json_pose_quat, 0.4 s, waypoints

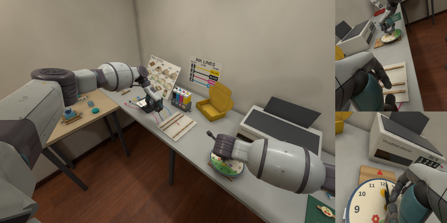R 624 -123 52, 5 1 -100, 68 -73 3, 0, tips 25 46 133, 28 69 135, 9 56 79. L 742 379 132, -13 0 -99, 2 100 0, 4, tips 24 -40 133, 26 -76 136, 9 -54 93. Base. Camera 150 33 718, 69 29 -66, 39 -92 0
{"right": {"position": [0.624, -0.123, 0.052], "rotation": [0.004, 0.930, 0.367, 0.026], "gripper": 0.000, "thumb": [0.025, 0.046, 0.133], "index": [0.028, 0.069, 0.135], "middle": [0.009, 0.056, 0.079]}, "left": {"position": [0.742, 0.379, 0.132], "rotation": [0.066, -0.011, -0.998, -0.001], "gripper": 0.004, "thumb": [0.024, -0.040, 0.133], "index": [0.026, -0.076, 0.136], "middle": [0.009, -0.054, 0.093]}, "base": [0.000, 0.000, 0.000]}

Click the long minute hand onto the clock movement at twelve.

{"right": {"position": [0.624, -0.122, 0.049], "rotation": [0.004, 0.930, 0.367, 0.025], "thumb": [0.024, 0.052, 0.130], "index": [0.029, 0.062, 0.131]}, "left": {"position": [0.743, 0.379, 0.132], "index": [0.027, -0.076, 0.136], "middle": [0.009, -0.054, 0.092]}}
